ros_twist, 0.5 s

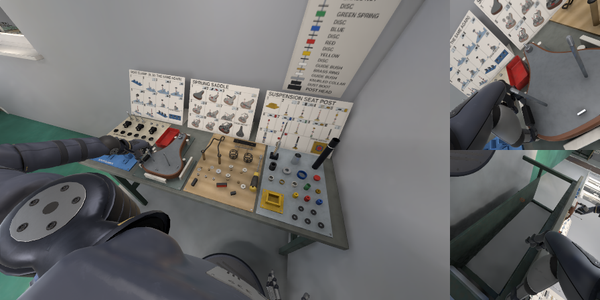R 229 -164 702, 95 -2 -30, -5 97 -22, 96, tips 15 -12 123, 21 106 124, 4 106 125, -13 107 122, -28 104 102. L 313 629 851, -2 11 -99, -97 -23 -1, 33, tips 14 -14 124, 15 -79 125, 6 -44 73, -10 -41 63, -22 -40 57. Head 32 49. Camera 117 41 1445, 56 35 -75, 52 -85 0

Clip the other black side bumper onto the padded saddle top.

right_twist: {linear: {x: 0.000, y: 0.000, z: 0.000}, angular: {x: 0.00, y: 0.00, z: 0.00}}
right_gripper: {position: 0.096}
right_thumb: {thumb_x: 0.000, thumb_y: 0.000, thumb_z: 0.000}
right_index: {index_x: 0.000, index_y: 0.000, index_z: 0.000}
right_middle: {middle_x: 0.000, middle_y: 0.000, middle_z: 0.000}
right_ring: {ring_x: 0.000, ring_y: 0.000, ring_z: 0.000}
right_little: {little_x: 0.000, little_y: 0.000, little_z: 0.000}
left_twist: {linear: {x: 0.019, y: -0.052, z: 0.118}, angular: {x: 0.05, y: 0.01, z: -0.03}}
left_gripper: {position: 0.023}
left_thumb: {thumb_x: 0.001, thumb_y: -0.010, thumb_z: 0.000}
left_index: {index_x: 0.000, index_y: 0.009, index_z: 0.001}
left_middle: {middle_x: 0.000, middle_y: 0.000, middle_z: 0.002}
left_ring: {ring_x: 0.000, ring_y: 0.000, ring_z: 0.004}
left_little: {little_x: -0.001, little_y: 0.000, little_z: 0.004}
head: {pan: 0.00, tilt: 0.00}
